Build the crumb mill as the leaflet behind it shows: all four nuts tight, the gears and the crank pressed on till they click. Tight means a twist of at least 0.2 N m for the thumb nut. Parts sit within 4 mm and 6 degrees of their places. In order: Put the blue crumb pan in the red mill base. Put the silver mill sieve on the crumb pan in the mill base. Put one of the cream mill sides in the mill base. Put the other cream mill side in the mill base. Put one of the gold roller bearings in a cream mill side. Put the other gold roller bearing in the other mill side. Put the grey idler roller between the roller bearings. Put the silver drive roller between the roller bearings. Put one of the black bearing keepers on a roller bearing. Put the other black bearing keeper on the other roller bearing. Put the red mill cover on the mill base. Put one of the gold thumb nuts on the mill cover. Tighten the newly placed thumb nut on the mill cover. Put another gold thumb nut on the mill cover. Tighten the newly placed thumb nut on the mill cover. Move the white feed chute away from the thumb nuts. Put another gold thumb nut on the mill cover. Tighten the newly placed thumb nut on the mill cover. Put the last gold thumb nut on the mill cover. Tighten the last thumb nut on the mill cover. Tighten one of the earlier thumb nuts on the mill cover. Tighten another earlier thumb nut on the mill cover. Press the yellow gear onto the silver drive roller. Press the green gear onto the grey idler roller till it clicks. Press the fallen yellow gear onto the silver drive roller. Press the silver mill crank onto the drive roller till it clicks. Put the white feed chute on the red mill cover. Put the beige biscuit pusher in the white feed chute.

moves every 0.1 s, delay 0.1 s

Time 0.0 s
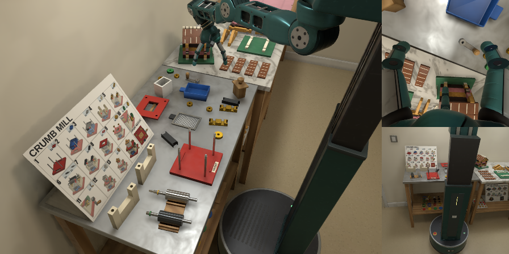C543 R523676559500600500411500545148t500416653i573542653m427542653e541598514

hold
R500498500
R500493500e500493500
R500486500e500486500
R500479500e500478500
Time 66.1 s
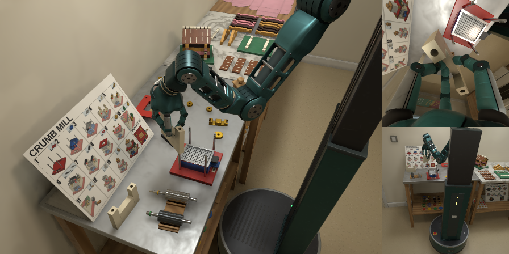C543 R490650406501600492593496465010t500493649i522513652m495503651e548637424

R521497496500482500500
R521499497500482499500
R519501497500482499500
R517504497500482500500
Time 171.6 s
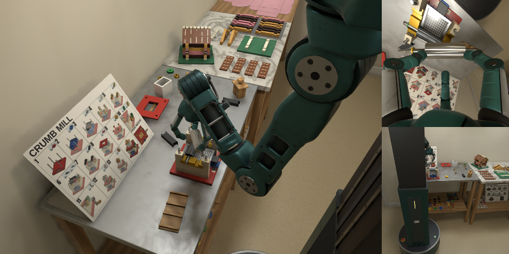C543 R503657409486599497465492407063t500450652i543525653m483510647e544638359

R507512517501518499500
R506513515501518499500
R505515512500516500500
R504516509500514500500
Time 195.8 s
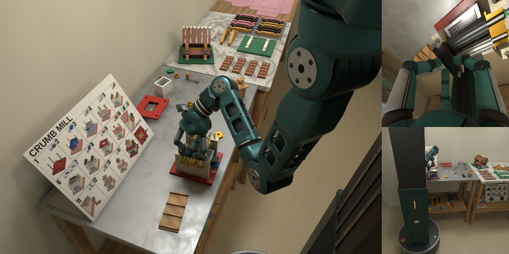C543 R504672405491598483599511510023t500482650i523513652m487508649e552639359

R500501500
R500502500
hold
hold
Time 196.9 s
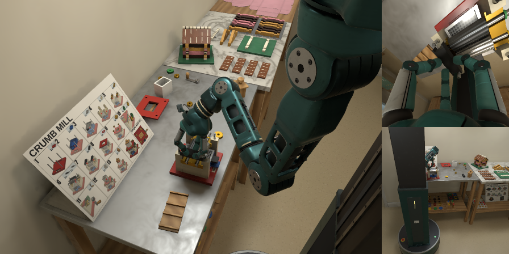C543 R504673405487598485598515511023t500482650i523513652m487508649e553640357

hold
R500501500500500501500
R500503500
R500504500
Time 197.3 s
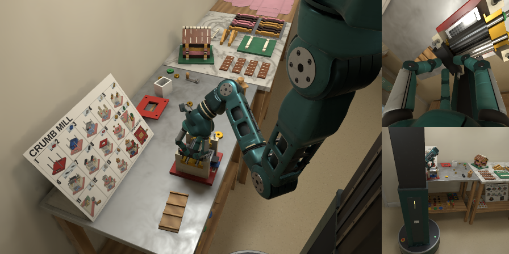C543 R504673405483598486598518511023t500482650i523513652m487508649e554640356

R501503499
hold
hold
hold
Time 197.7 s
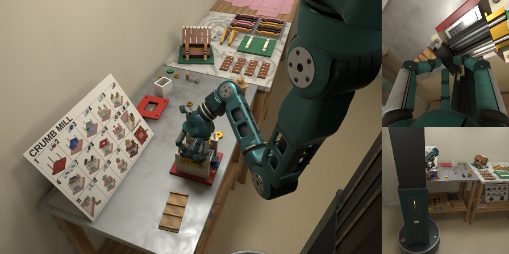C543 R505674405483598486598518511023t500482650i523513652m487508649e554640356

R500500500500500498500
R499501501499500496500
R498502501498500495500
R498502501498500495500
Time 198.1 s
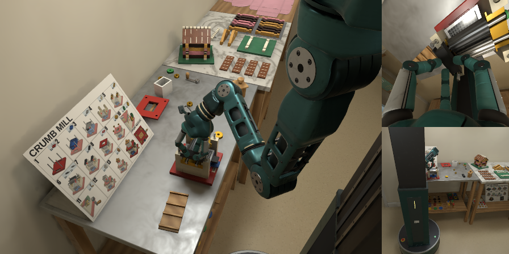C543 R504675405489598484599513510023t500482650i523513652m487508649e553640357

R499501500499500497500
hold
hold
hold
hold
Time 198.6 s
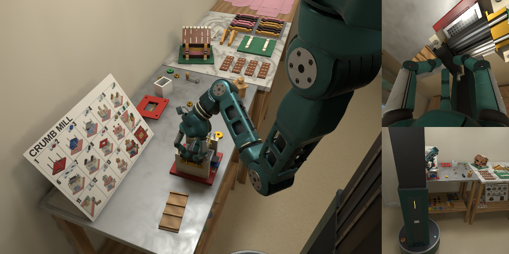C543 R504675405491598484599511510023t500482650i523513652m487508649e553639358

R500503500
R500507500
R500509500
R500507500
R500504500
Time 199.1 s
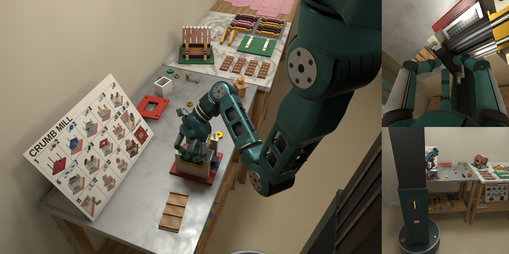C543 R504678405491598484599511510023t500482650i523513652m487508649e553640358

hold
hold
Rm506497497
Rt500496500i491495496m500500499
Rt500487502i502501499m489507502
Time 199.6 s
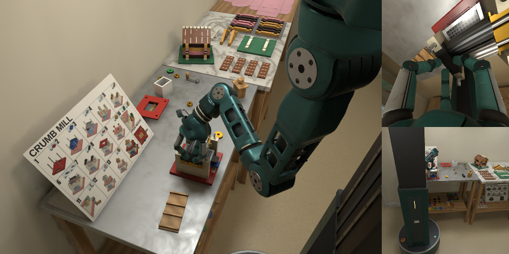C543 R504678405491598484599511510025t500480650i523513652m486508649e553640358

Rt500481503i509505501m481511503
Rt500484502i511506501m481511503
Rt500491501i512507502
Ri512507502m495503501
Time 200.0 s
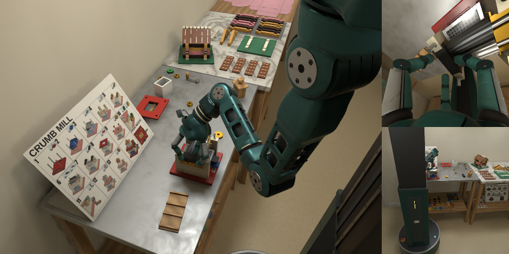C543 R504678405491598484599511510054t500463652i527516651m468519652e553640358

Ri512507502m499501500
Ri511507502
Ri511506502
Ri511506502
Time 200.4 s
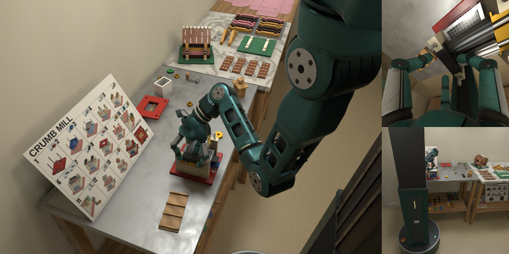C543 R504678405491598484599511511059t500462652i531518651m467519652e553640358

hold
hold
Ri510506503
hold
Ri509505503
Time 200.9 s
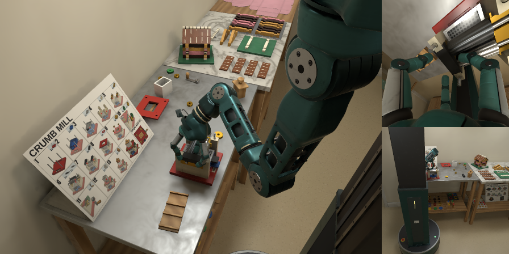C543 R503678405490598484599511511061t500462652i534520652m467519652e553639358

hold
hold
Ri507504502
hold
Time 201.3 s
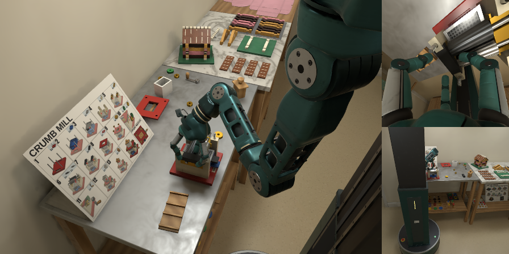C543 R503678405490598485599511511062t500462652i535520653m467519652e553640358

hold
Ri506503501
hold
Ri505503501
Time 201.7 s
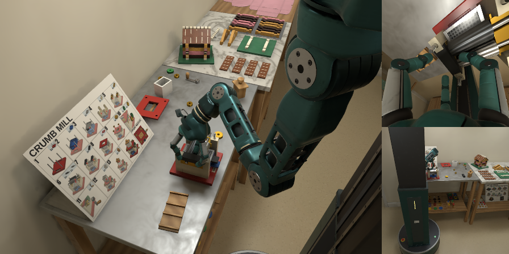C543 R503678405490598485599512511061t500462652i535520653m467519652e553640358

R503500499
R503491499i505503501
R502480500i504502501
R499472502501499500500i499499500
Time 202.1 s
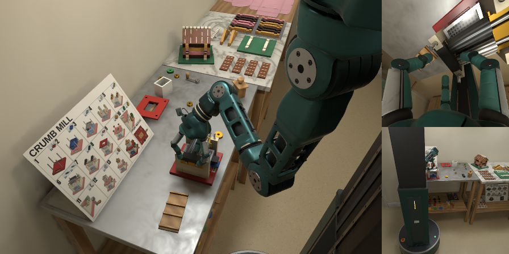C543 R504672405491598484599511511064t500462652i539522654m467519652e552639359

R497472502503495500500i495497499
R494480504506491499500
R493490506509488499500
R492496507510486500500
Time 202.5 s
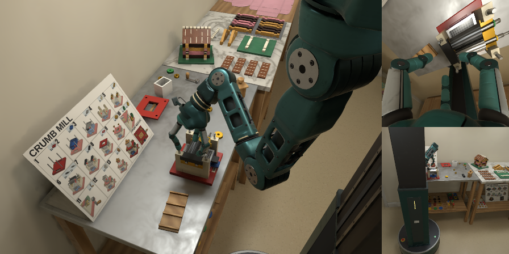C543 R502665407493599492597509523061t500462652i534520653m467519652e550639363

R492500506510485499500
R491502507510485499500
R490503508510485499500
R490504507510485499500
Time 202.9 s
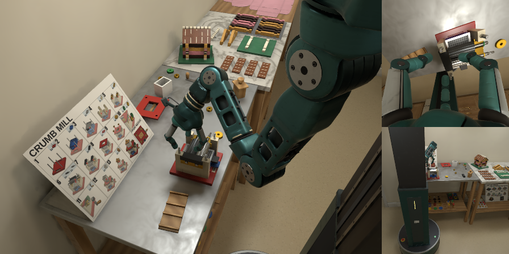C543 R498666410494600506589502546061t500462652i534520653m467519652e547638364

R490505507510484499500
R490505507510484498500
R490505507510485498500
R489505506510484498500
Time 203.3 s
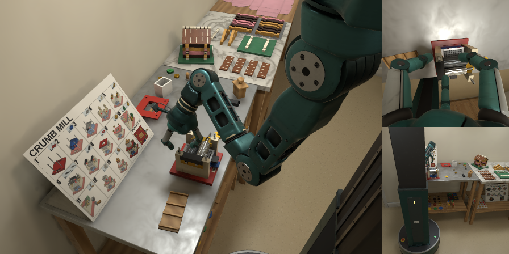C543 R494668414494598520576492565061t500462652i534520653m467519652e545638365

R489505506509484498500
R489505506509484498500
R489506505509484498500
R488506504508484498500
